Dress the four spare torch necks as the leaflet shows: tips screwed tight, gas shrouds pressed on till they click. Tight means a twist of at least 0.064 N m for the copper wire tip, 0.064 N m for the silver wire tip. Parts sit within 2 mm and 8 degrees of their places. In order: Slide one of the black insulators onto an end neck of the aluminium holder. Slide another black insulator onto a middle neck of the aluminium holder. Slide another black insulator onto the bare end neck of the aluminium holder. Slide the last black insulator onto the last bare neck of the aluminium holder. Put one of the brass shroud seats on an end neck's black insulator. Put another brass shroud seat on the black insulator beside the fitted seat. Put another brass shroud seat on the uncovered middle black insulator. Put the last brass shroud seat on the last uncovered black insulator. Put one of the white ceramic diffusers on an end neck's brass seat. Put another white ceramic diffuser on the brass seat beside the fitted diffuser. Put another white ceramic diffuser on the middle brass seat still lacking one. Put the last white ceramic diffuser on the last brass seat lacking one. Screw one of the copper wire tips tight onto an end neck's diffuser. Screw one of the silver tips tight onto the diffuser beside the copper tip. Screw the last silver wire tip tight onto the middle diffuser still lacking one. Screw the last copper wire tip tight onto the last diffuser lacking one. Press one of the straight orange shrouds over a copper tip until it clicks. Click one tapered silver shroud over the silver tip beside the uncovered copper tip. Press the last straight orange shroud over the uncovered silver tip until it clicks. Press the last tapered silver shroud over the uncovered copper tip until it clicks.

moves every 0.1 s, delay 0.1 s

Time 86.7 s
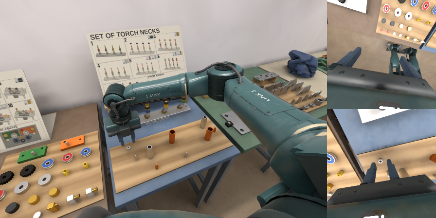C541 R462620331500600499592500539031e536550331 L384565255500600500591500541110e373517181 E476541

R499506498
hold
hold
R500507501
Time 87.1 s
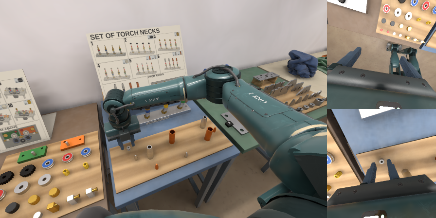C541 R462622330500600499592501539031e535551331 L384565255500600500591500541110e373517181 E476541

R500514501
R500514500
R500509500
hold
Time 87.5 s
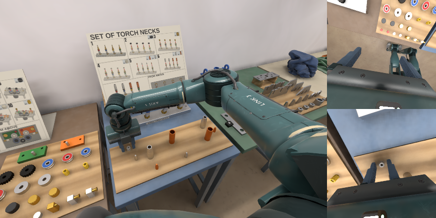C541 R462627330500600499592501539031e535554330 L384565255500600500591500541110e373517181 E476541

R500501500
R500500500500500500476
hold
R500501500
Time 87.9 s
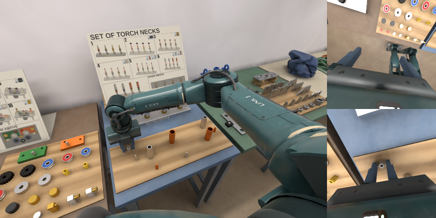C541 R462627330500600499592501539016e535554330 L384565255500600500591500541110e373517181 E476541

hold
hold
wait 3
R500490502
R499477506
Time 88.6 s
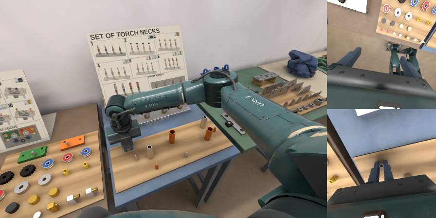C541 R462627330500600499592501539013e535553331 L384565255500600500591500541110e373517181 E476541

R498465514
R498460521
R497459526
R496460529
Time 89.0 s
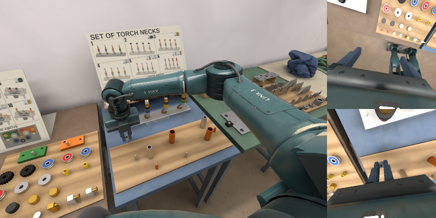C541 R461612338500600499592501539013e535545331 L384565255500600500591500541110e373517181 E476541

R496461531
R496463532
R496468532
R496475529
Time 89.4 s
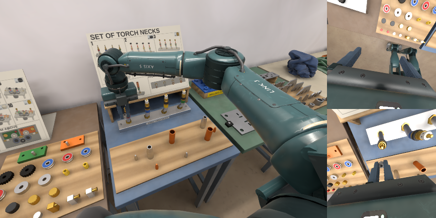C541 R460595352500600499592501539013e530538331 L384565255500600500591500541110e373517181 E476541

R497487522501500500500
R498497515
R500501508
hold
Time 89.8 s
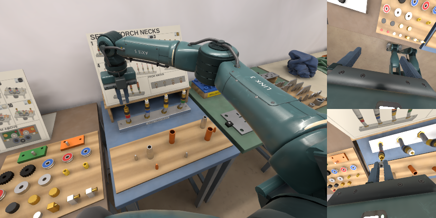C541 R459591360500600499592500539013e526537330 L384565255500600500591500541110e373517181 E476541

hold
hold
R500503500
R499505500
R499506500
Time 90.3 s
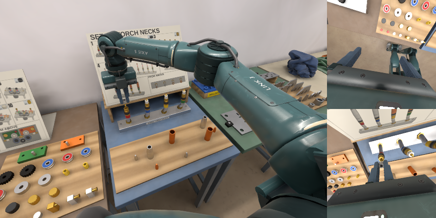C541 R459592361500600499592500539013e526537330 L384565255500600500591500541110e373517181 E476541

R499505500
R500506500
R500506500
R500506500
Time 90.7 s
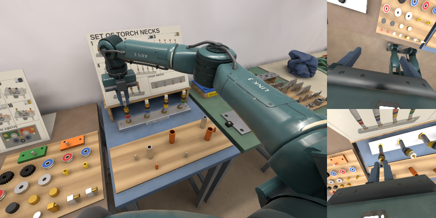C541 R458594361500600499592500539013e526538330 L384565255500600500591500541110e373517181 E476541

R500506500
R500506500
R500506500
R500506500
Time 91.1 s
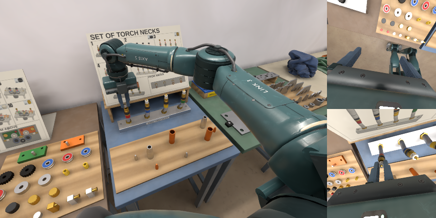C541 R458596361500600499592500539013e526540330 L384565255500600500591500541110e373517181 E476541

R500505500
hold
hold
R500501500500500500515
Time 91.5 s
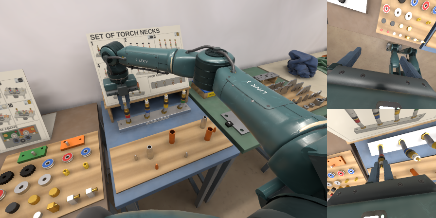C541 R458598361500600499592500539013e526540330 L384565255500600500591500541110e373517181 E476541

R500500500500500500512
hold
hold
R502499497
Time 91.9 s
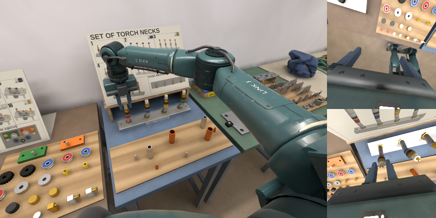C541 R458598360500600499592500539025e526540330 L384565255500600500591500541110e373517181 E476541

R508499488
R516500477
R523504466
R527508458500500499503
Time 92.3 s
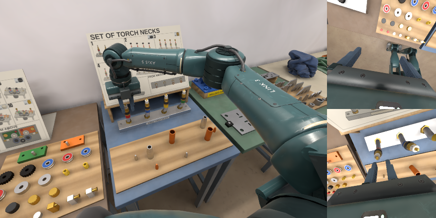C541 R465598351499600500592500539025e537540332 L384565255500600500591500541110e373517181 E476541

R529511455499500499500e537500502
R530512455
R529513456
R529515457
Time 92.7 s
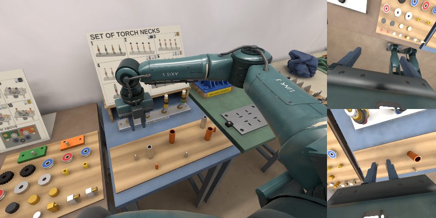C541 R477603331500600500592500539028e552541332 L384565255500600500591500541110e373517181 E476541

R528517457
R526519459
R523522466
R517524475
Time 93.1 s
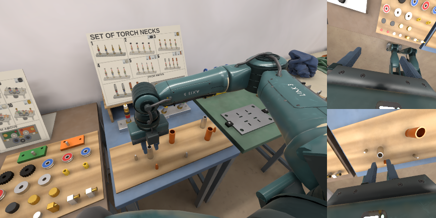C541 R488611314500600500592500539028e561545331 L384565255500600500591500541110e373517181 E476541

R509522487
R503516495
R500508499
hold
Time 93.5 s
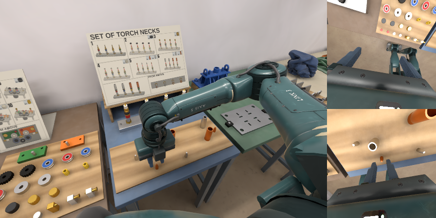C541 R491618310500600499592500539028e562549331 L384565255500600500591500541110e373517181 E476541

hold
R501511501
R501522501
R500522500
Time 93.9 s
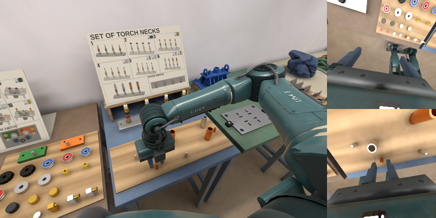C541 R491622311500600499592500539028e562551330 L384565255500600500591500541110e373517181 E476541

R500515500
R500507500
R500502500
hold
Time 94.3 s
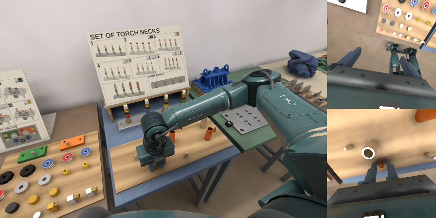C541 R491626311500600499592500539028e561553330 L384565255500600500591500541110e373517181 E476541

R500500500500500500472
hold
R500501500
hold
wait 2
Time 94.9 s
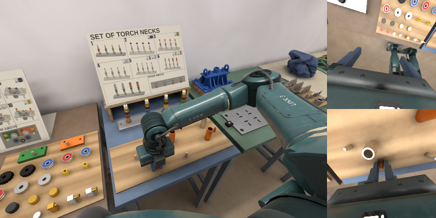C541 R491627311500600499592500539012e561554330 L384565255500600500591500541110e373517181 E476541

hold
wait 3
R500493500
R499484500
R497474503500499500500
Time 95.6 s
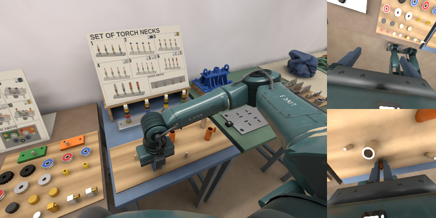C541 R491625311500600499592500539011e561552330 L384565255500600500591500541110e373517181 E476541

R495466508500498500500e498480502
R490462516500494500500e497476503
R485463523500490500500
R481468528500488500500
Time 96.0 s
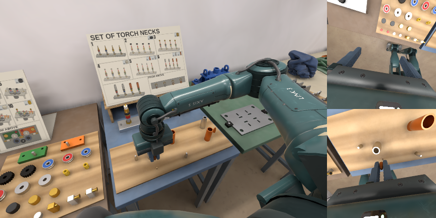C541 R488610316500600499589501545011e560543331 L384565255500600500591500541110e373517181 E476541

R479471532500487500500
R477475535500487500500
R476479536500487500500
R475482537501486500500
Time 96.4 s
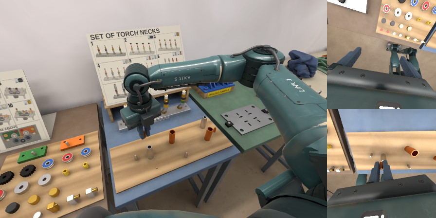C541 R478598330500600499579501561011e551538332 L384565255499600500591500541110e373517181 E476541

R475485538501486500500
R475487540501487501500
R475489539501487501500
R476491536501489500500
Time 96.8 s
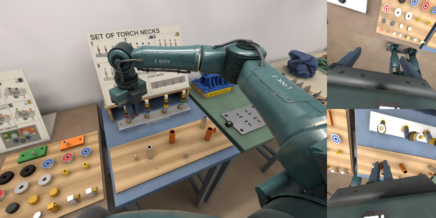C541 R467592347500600499565501576011e538537332 L384565255499600500591500541110e373517181 E476541

R479494532501491500500
R484498524
R490501515
R495502507
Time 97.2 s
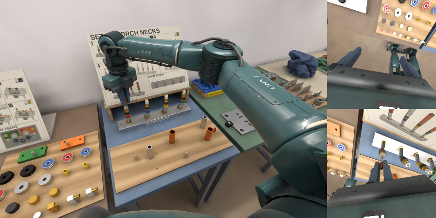C541 R459590359500600499556501583011e527536330 L384565255499600500591500541110e373517181 E476541

R499502503501499500500
R500501501
hold
hold
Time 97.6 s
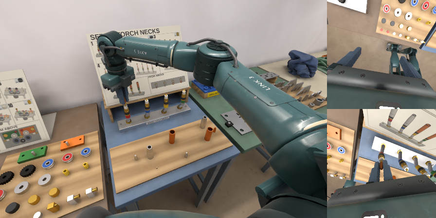C541 R458591361500600500556500583011e526536330 L384565255500600500591500541110e373517181 E476541

R500502500
R500505500
R500506500
R500505500
R500504500
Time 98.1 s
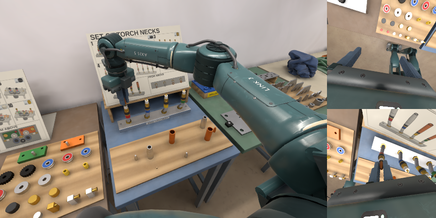C541 R458593361500600500556500583011e526538330 L384565255500600500591500541110e373517181 E476541

R500503500500504500500
R500502500500524500500
R500501500500544500500
R500501500500553501500
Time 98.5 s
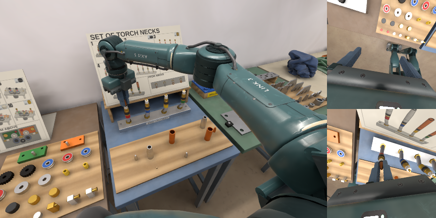C541 R458594361500600500574500567011e526538330 L384565255500600500591500541110e373517181 E476541

R500501500500555501500
R500501500500555500500
R500501500500555500500
R500501500500555500500e502496499
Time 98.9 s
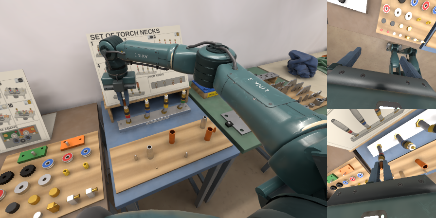C541 R458594361500600499600500491011e526538330 L384565255500600500591500541110e373517181 E476541

R500501500500556500500
R500501500500556500500
R500501500500555500500
R500501500500555500500
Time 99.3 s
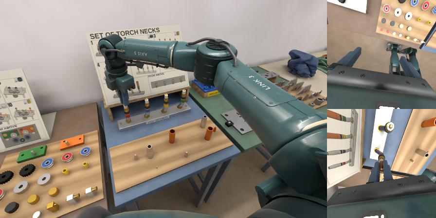C541 R458593361500600499560499420011e526536330 L384564255500600500591500541110e374517181 E476541

R500500500500555500500
R500500500500555500500
R500500500500556500500
R500500500501556500500
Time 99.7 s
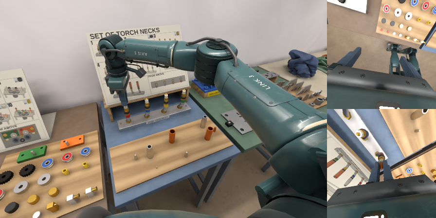C541 R458593360500600499481499402011e526535330 L384564255500600500591500541110e374517181 E476541

R500500500501555500500
R499500500500555500500
R499500500500555500500
R499500500500555500500
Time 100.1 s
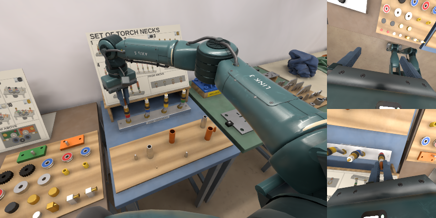C541 R458593360500600499414500448011e526535330 L384564255500600500591500541110e374517181 E476541

R499500500500555500500
R499500500500555500500
R499500500500555500500
R499500500500555500500
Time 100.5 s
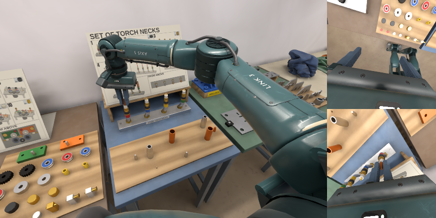C541 R458593360500600499404500528011e526534329 L384564255500600500591500541110e374517181 E476541

R499500501500555500500
R499500501500555500500
R500500501501556500500
R500500501500556500500
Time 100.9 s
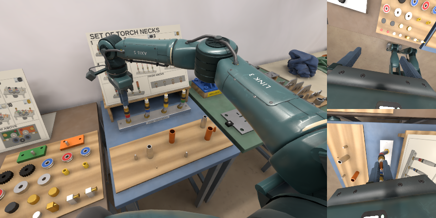C541 R458593361500600499456501590011e526534329 L384564255500600500591500541110e373517181 E476541

R500500501500552500500
R500500501501532500500
hold
R500500501500502500500
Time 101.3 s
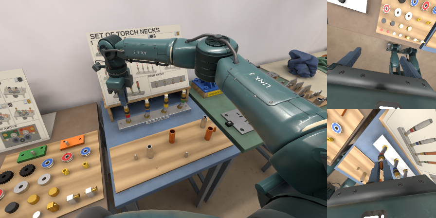C541 R458593361500600500514500599011e526533329 L384564255500600500591500541110e374517181 E476541

hold
hold
R500500500500475500515
R500500500500450500509
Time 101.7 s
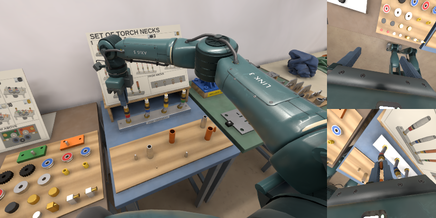C541 R458593361500600499511501599011e526533329 L384564255500600500591500541110e374517181 E476541

R500500500500441500500
R500500500500441500500
R500501500500441500500
R500501500500441500500
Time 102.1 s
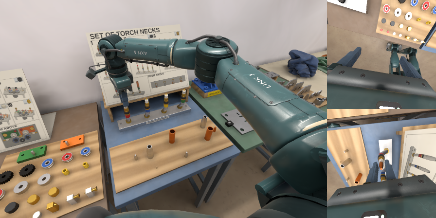C541 R458593361500600500431500572020e526535329 L384565255500600500591500541110e374517181 E476541

R500500499500441500500
R500500499500441500500
R500500500500441500500
R500500500500440500500e500498500
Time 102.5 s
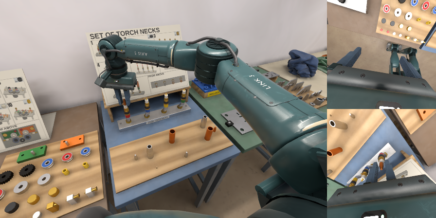C541 R458593360500600499400500491020e526536330 L384564255500600500591500541110e374517181 E476541

R500500500500441500500
R500500500500441500500
R500501499500441500500
R500500500500441500500
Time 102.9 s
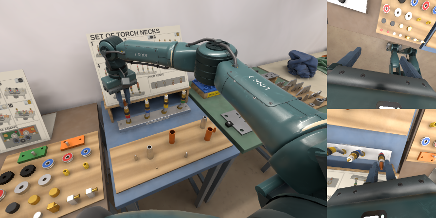C541 R458594360500600499435499424020e526536330 L384565255500600500591500541110e373517181 E476541

R500500500500441500500
R500500500500441500500
R500500500500440500500
R500500500500440500500
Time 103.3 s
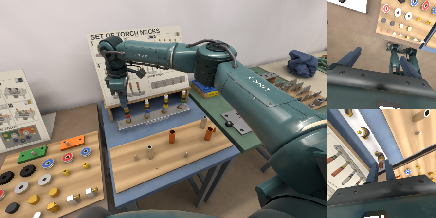C541 R458594360500600499530499405020e526537330 L384565255500600500591500541110e373517181 E476541

R500500500500441500500
R500500500500441500500
R500500500500441500500
R500500500500445500480
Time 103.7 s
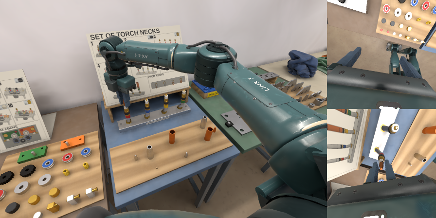C541 R458594360500600500593500464020e527538330 L384565255500600500591500541110e373517181 E476541

R501500500500466500500
R501500500500488500500
hold
R500500500500504499500
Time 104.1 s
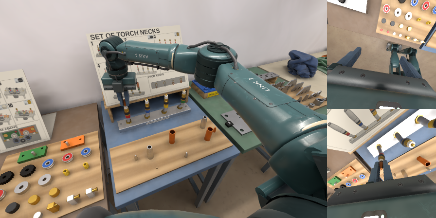C541 R459594360500600500600500505011e527538330 L384565255500600500591500541110e373517181 E476541

R500500500500525499500
R500500500500548500500
R500500500500557500500
R501500500500559500500
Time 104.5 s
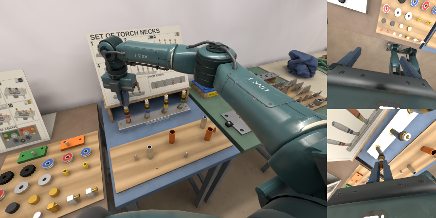C541 R458594360500600500595500469011e526538330 L384565255500600500591500541110e373517181 E476541

R501500500500559500500
R500500500500559500500
R500500500500559500500e501495499
R500500499500559500500
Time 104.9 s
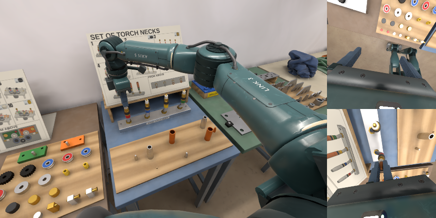C541 R458594360500600499525499403011e526537330 L384565255500600500591500541110e373517181 E476541

R500500499500559500500
R500500499500559500500
R500500499500560500500
R500500499500560500500
